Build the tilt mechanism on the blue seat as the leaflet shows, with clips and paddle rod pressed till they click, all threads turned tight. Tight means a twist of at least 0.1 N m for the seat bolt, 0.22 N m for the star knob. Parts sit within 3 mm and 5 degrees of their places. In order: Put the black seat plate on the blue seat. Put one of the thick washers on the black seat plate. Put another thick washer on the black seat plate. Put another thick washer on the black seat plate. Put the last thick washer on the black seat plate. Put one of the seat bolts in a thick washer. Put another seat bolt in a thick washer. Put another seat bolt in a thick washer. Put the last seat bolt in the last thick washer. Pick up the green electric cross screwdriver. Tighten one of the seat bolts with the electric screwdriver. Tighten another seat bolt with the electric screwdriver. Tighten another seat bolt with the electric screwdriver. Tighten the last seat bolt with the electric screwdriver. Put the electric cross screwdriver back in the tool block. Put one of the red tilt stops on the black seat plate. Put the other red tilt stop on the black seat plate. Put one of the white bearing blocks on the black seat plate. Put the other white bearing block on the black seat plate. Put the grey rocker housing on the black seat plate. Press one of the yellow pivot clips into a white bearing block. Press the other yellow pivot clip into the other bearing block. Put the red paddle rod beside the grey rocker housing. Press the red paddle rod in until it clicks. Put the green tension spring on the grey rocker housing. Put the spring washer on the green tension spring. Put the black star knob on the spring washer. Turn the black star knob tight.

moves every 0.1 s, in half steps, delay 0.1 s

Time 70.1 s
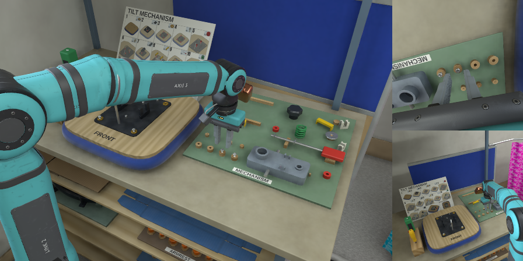C539 R522674446500600500414500551026

R498530499
R498528499
R496520498501500498500
R497512496
hold
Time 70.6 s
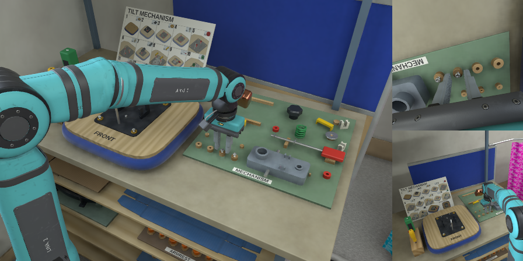C539 R522680446500600500414500551026

R499500497
hold
R498498499500500500482
hold
hold
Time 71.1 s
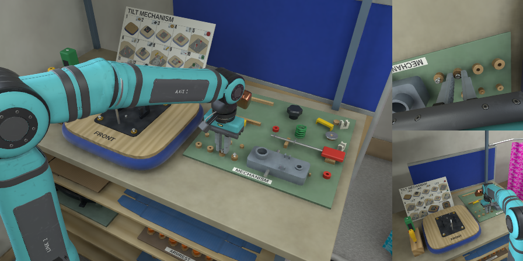C539 R522680446500600500414500551010

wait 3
R499490497
R498480499
R496460503
R490444510
R474432527
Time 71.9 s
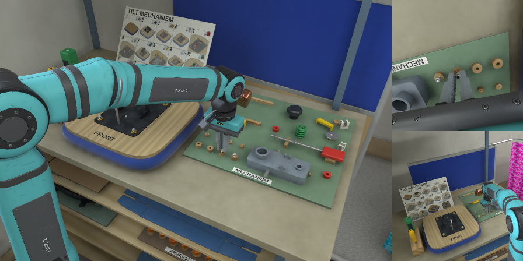C539 R522677447500600500414500551010

R457432545
R437442568
R423454585
R412466598
R406472604
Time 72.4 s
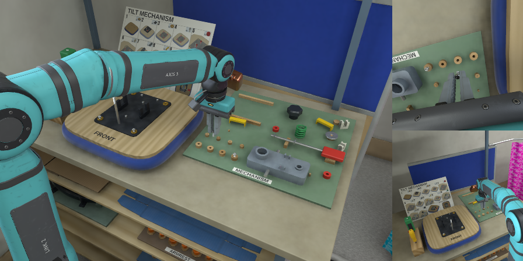C539 R512666458500600500414501551010

R403476606
R402480608
R402482611
R402486611
R403486609
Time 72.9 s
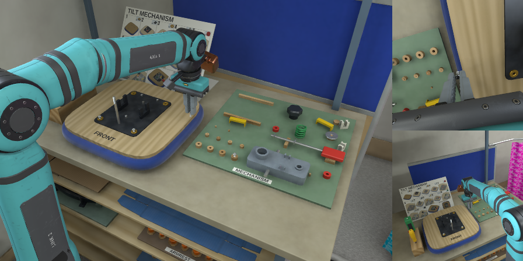C539 R494662478501600499414501551010

R406492604
R416498591
R431506576
R450512553
R469514531
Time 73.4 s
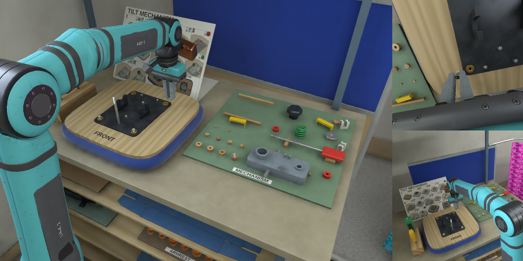C539 R478662497501600500414501551010

R483510514
hold
hold
hold
hold
